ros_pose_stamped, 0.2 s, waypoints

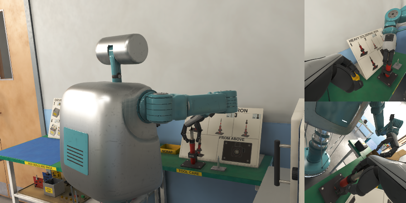R 478 -33 136, 0 -1 -100, -56 83 -1, 33, tips 15 23 124, 21 71 125, 4 71 125. L 416 167 199, 7 -50 -86, -100 0 -8, 21, tips 15 -29 124, 21 -65 126, 4 -65 125. Base. Camera -626 -941 586, 67 72 -17, 72 -69 -7
right_pose: {position: {x: 0.4781, y: -0.0327, z: 0.1364}, orientation: {x: 0.290, y: -0.957, z: 0.006, w: 0.001}}
right_gripper: {position: 0.0333}
right_thumb: {thumb_x: 0.0152, thumb_y: 0.0228, thumb_z: 0.1241}
right_index: {index_x: 0.0212, index_y: 0.0711, index_z: 0.1253}
right_middle: {middle_x: 0.0045, middle_y: 0.0711, middle_z: 0.1252}
left_pose: {position: {x: 0.4158, y: 0.1672, z: 0.1992}, orientation: {x: 0.675, y: -0.691, z: 0.209, w: 0.156}}
left_gripper: {position: 0.0213}
left_thumb: {thumb_x: 0.0153, thumb_y: -0.0286, thumb_z: 0.1241}
left_index: {index_x: 0.0210, index_y: -0.0646, index_z: 0.1256}
left_middle: {middle_x: 0.0043, middle_y: -0.0652, middle_z: 0.1249}
base: {forward: 0.0000, left: 0.0000, turn_left: 0.000}

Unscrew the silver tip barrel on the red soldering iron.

right_pose: {position: {x: 0.4777, y: -0.0335, z: 0.1364}, orientation: {x: 0.063, y: -0.998, z: 0.002, w: 0.000}}
right_gripper: {position: 0.0316}
right_thumb: {thumb_x: 0.0152, thumb_y: 0.0238, thumb_z: 0.1241}
right_index: {index_x: 0.0212, index_y: 0.0691, index_z: 0.1253}
right_middle: {middle_x: 0.0045, middle_y: 0.0709, middle_z: 0.1251}
left_pose: {position: {x: 0.4160, y: 0.1675, z: 0.1994}, orientation: {x: 0.675, y: -0.691, z: 0.209, w: 0.155}}
left_thumb: {thumb_x: 0.0154, thumb_y: -0.0281, thumb_z: 0.1245}
left_index: {index_x: 0.0210, index_y: -0.0645, index_z: 0.1258}
left_middle: {middle_x: 0.0043, middle_y: -0.0653, middle_z: 0.1248}
base: {forward: 0.0000, left: -0.0001, turn_left: 0.000}
